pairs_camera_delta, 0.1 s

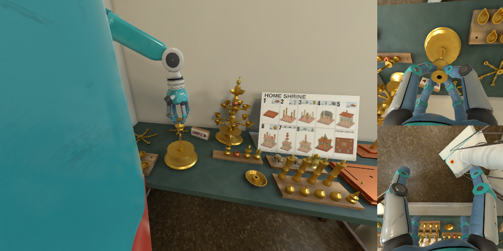R 248 207 -27, 0 88 47, -57 -39 72, 126, tips 0 -73 123, 72 0 123, 0 72 123, -72 0 123. L -37 -22 505, 6 88 46, -84 30 -46, 16, tips 0 15 122, 17 0 122, 0 -14 122, -13 0 122. Base. Head 60 28. Camera 421, 0 -88 -47

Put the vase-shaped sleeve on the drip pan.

R: position x=+0 y=+0 z=+0 rotation rx=+0.0 ry=+0.0 rz=+0.1 | L: position x=+0 y=+1 z=+0 grip=-14 thumb thumb_x=+0 thumb_y=-11 thumb_z=-6 index index_x=-18 index_y=+0 index_z=-10 middle middle_x=+0 middle_y=+17 middle_z=-10 ring ring_x=+16 ring_y=+0 ring_z=-9 | base forward=+0 left=+0 turn_left=+0.0
